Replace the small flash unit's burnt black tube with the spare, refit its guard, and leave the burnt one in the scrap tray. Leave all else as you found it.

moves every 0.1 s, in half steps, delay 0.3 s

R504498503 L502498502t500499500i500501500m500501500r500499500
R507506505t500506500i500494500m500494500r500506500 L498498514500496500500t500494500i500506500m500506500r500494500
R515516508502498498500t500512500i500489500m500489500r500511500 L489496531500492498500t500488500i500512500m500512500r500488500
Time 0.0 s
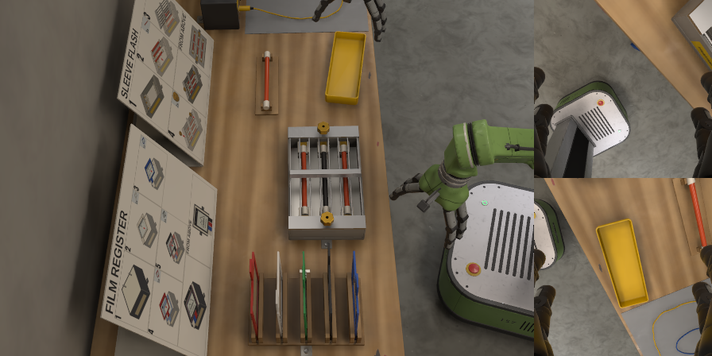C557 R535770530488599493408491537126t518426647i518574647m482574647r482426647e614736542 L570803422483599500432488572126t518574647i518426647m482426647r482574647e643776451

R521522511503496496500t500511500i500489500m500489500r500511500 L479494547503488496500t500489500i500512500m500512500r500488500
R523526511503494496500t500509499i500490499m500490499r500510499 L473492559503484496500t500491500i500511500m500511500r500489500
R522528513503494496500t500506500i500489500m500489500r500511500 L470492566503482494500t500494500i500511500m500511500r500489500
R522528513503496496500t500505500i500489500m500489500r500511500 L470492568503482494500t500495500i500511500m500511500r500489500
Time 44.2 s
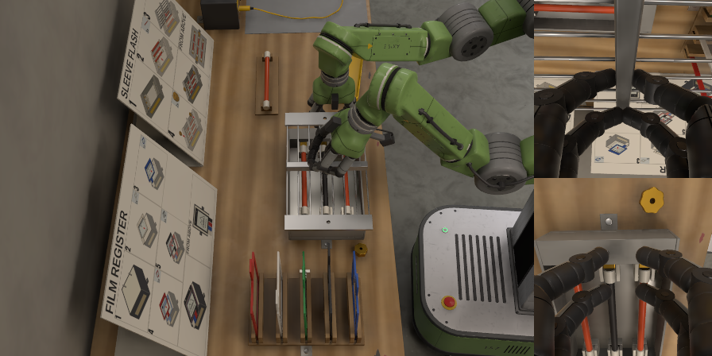C557 R524810486500600501600500500022t519481647i518519646m482519646r482481646e594763510 L514774433453588501499501400008t519512646i518488646m482495643r482505643e601771430

R492524426 L497494396
R496548460 L496494398
R499556487 L497494407e487484461
R502546501 L498494420e489482466
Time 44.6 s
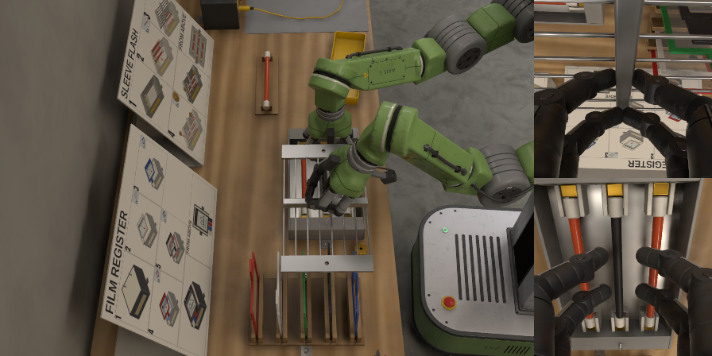C557 R520811464500600501600500500022t519481647i518519646m482519646r482481646e588761499 L512773409453588502499501400008t519513646i518488646m482495643r482505643e598769421

R503534503t500505500i500496500m500496500r500504500 L499492440
R503528503 L501494458
R503518503t500505500i500496500m500496500r500504500 L503496475
Rt500505500i500496500m500496500r500504500 Lt500482491i500524488
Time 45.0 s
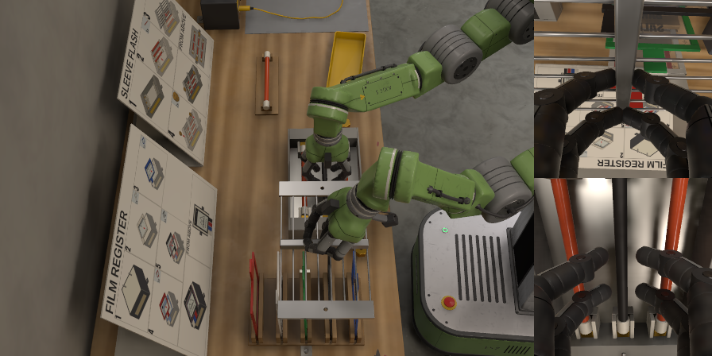C557 R520822460500600501600500500022t519481647i518519646m482519646r482481646e588765498 L511773389453588501499501400008t519513646i518489646m482495643r482505643e595765413

R503500503t500505500i500496500m500496500r500504500
Rt500500499i500496500m500496500r500504500
Rt500504498i500497499m500497499r500504499
Rt500511495i500488494m500488494r500513494
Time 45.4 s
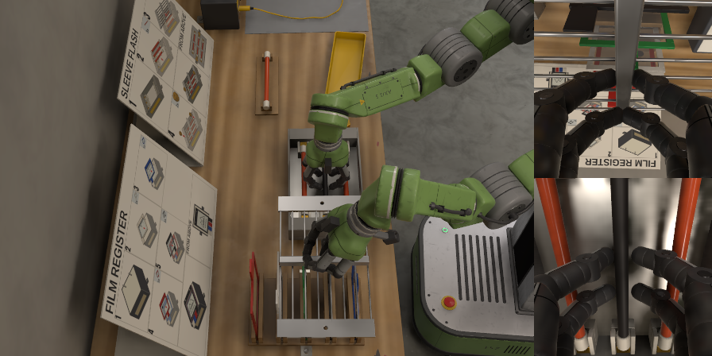C557 R520826460500600500600500500012t519487647i518514646m482514646r482486646e588766498 L511773384453588501499501400008t519512646i518488646m482495643r482505643e595765411

Rt500518492i500479489m500479489r500522489
Rt500519491i500477488m500477488r500525487
Rm500478489r500524488
R504490501r500523488
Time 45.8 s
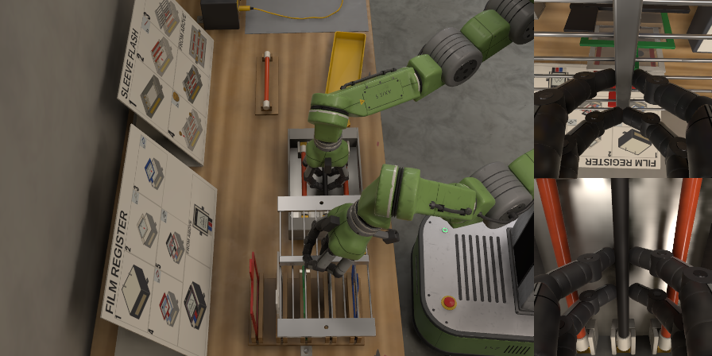C557 R520826461500600500600500500007t519488646i518511645m482511645r482488646e588766498 L511773384453588501499501400008t519512646i518488646m482495643r482505643e595765411

R504478501
R504462501
R503446503
R507444520
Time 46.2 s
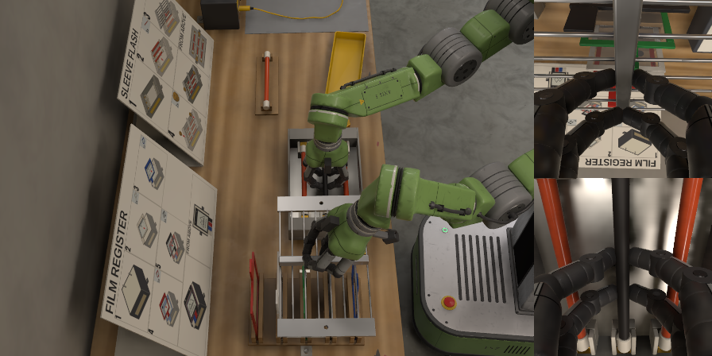C557 R520825460500600500600500500006t519489646i518511645m482511645r482489646e588766498 L511773384453588501499501400008t519512646i518488646m482495643r482505643e595765411

R511452549
R516466577
R519484597 L503494503
R521496608
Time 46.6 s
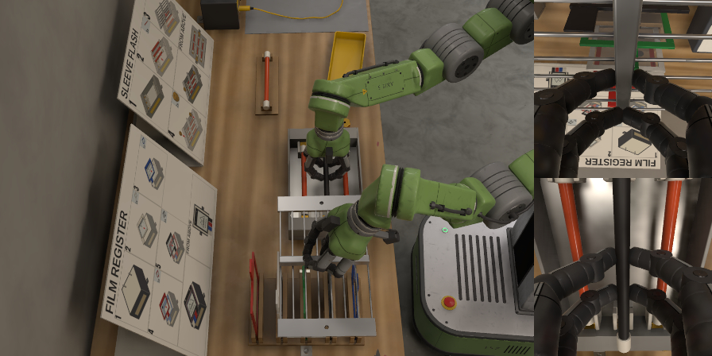C557 R520814463499600500600501500006t519490646i518511645m482511645r482489645e589763501 L511773384453588501499501400008t519512646i518488646m482495643r482505643e595765411

R520500610
R520500610
R521500608502500501500e534502547 Le498500499
R521502608503502503500
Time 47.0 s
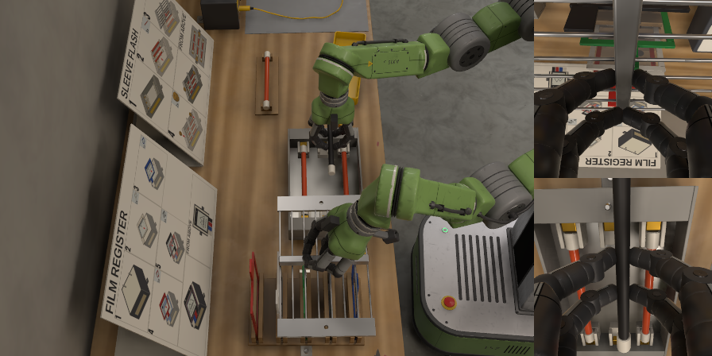C557 R524811484499600499600501500006t519490646i518511645m482511645r482489645e596767512 L511772385453588501499501400008t519512646i518488646m482495643r482505643e595765411

R523504609503506508500
R525506610504508512500
R525506610504510519500
R525508610503512520500
